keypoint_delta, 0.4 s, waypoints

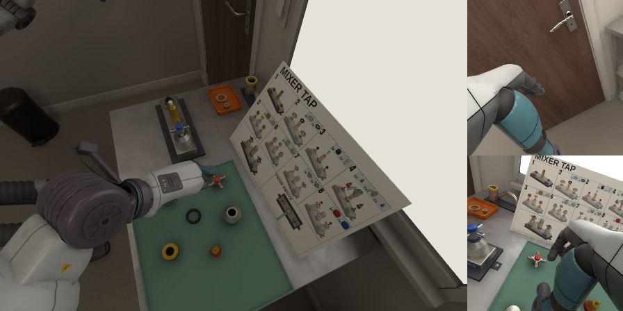R -109 491 211, -9 96 25, 92 -1 38, 28, tips 24 25 134, 24 92 137, 9 54 92. L -435 413 996, 0 100 0, -91 0 -41, 119, tips 22 14 152, 30 -130 154, 6 -130 154. Base. Camera 618, 2 85 52, 100 -2 0

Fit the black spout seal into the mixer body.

R519568444491496507500497510t500499499i500500498m500500501 L500500500500500500500500500 B500500500
